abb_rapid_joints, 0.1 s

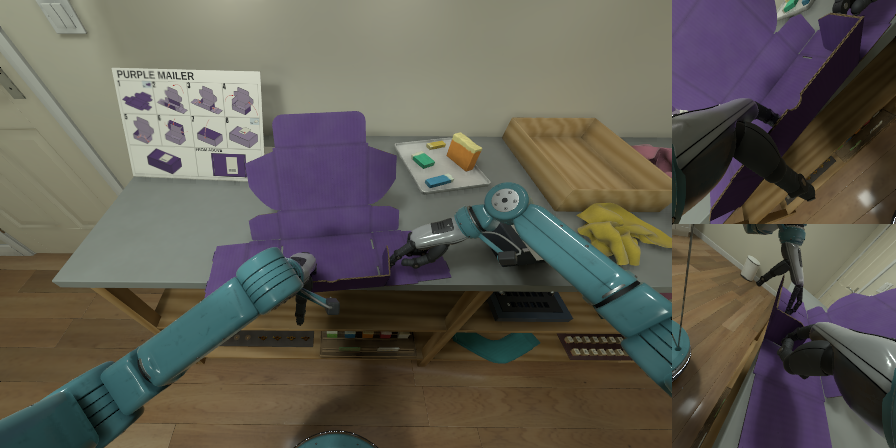R joints 46 38 -42 82 91 -72 -59, 486 -177 827, -7 14 -99, 15 98 13, 0, tips 33 78 95, 29 107 123, 5 40 64. L joints 31 18 -51 117 6 -95 49, 421 63 821, -8 1 -100, -99 11 8, 96, tips 15 12 123, 21 -106 124, 4 -115 124. Torso joints 294. Base. Head 0 49. Camera 151 0 1346, 66 0 -75, 0 -100 0
T_ROB_R: MoveAbsJ [45.8,38.1,-41.9,82.5,90.9,-72.4,-59.3], vmax, fine, tool0;
T_ROB_R: g_MoveTo 0.0;
T_ROB_R: Set_thumb [32.7,78.1,94.7];
T_ROB_R: Set_index [28.9,106.6,122.8];
T_ROB_R: Set_middle [5.1,40.2,63.9];
T_ROB_L: MoveAbsJ [30.7,18.1,-51.4,117.4,5.9,-94.7,48.9], vmax, fine, tool0;
T_ROB_L: g_MoveTo 96.0;
T_ROB_L: Set_thumb [14.8,12.4,122.7];
T_ROB_L: Set_index [21.2,-105.9,124.1];
T_ROB_L: Set_middle [4.2,-114.8,123.6];
Set_torso [293.7];
Set_base [0.0,0.0,0.0];
Set_head [0.0,48.6];

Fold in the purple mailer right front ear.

T_ROB_R: MoveAbsJ [44.8,34.1,-42.8,82.2,89.8,-70.1,-60.3], vmax, fine, tool0;
T_ROB_R: Set_thumb [32.7,78.0,94.7];
T_ROB_R: Set_index [28.9,110.6,118.8];
T_ROB_R: Set_middle [5.1,40.3,63.8];
T_ROB_L: MoveAbsJ [30.8,18.0,-50.9,116.3,7.5,-94.9,48.3], vmax, fine, tool0;
T_ROB_L: g_MoveTo 95.4;
T_ROB_L: Set_thumb [14.9,12.2,122.7];
T_ROB_L: Set_index [21.2,-105.7,124.2];
T_ROB_L: Set_middle [4.2,-107.8,125.6];
